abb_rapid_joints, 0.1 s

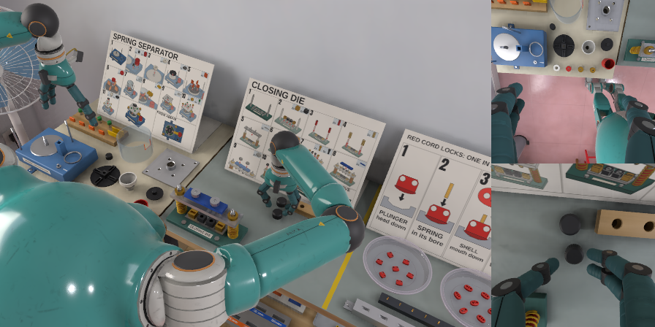R joints 76 47 -67 84 -102 84 -45, 520 -172 844, 0 0 -100, 13 -99 0, 36, tips 0 -27 145, 12 26 147, -12 26 146. L joints 96 101 -56 126 -61 100 -38, 309 320 1128, 0 0 -100, 0 -100 0, 126, tips 0 75 145, 12 -74 147, -12 -74 147. Torso joints 476. Base. Camera -233 -458 1794, 63 33 -70, 49 -87 3
T_ROB_R: MoveAbsJ [75.7,46.6,-67.2,83.7,-101.6,84.3,-45.4], vmax, fine, tool0;
T_ROB_R: g_MoveTo 35.9;
T_ROB_R: Set_thumb [0.0,-27.2,145.0];
T_ROB_R: Set_index [11.5,25.8,146.5];
T_ROB_R: Set_middle [-11.5,25.8,146.3];
T_ROB_L: MoveAbsJ [95.5,101.4,-56.2,126.3,-60.5,100.5,-37.8], vmax, fine, tool0;
T_ROB_L: g_MoveTo 126.1;
T_ROB_L: Set_thumb [0.0,75.1,145.4];
T_ROB_L: Set_index [11.5,-74.0,146.6];
T_ROB_L: Set_middle [-11.5,-74.0,146.6];
Set_torso [475.7];
Set_base [0.0,0.0,0.0];

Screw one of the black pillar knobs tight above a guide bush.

T_ROB_R: MoveAbsJ [74.6,45.7,-67.9,82.3,-102.5,82.9,-46.0], vmax, fine, tool0;
T_ROB_R: g_MoveTo 35.6;
T_ROB_R: Set_thumb [0.0,-27.3,145.0];
T_ROB_R: Set_index [11.5,26.2,146.5];
T_ROB_R: Set_middle [-11.5,25.9,146.2];
Set_base [-0.1,-0.2,0.0];
